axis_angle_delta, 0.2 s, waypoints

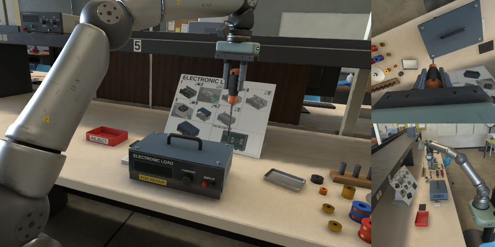R 522 -283 286, 0 0 -100, 27 96 0, 32. Base. Camera -194 -362 388, 91 28 -30, 31 -95 6

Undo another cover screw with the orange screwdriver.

position: 0.0 0.1 -1.6; rotation: 0.29 0.39 0.88 0.1; gripper: 2.2
base: 0.0 0.0 0.0
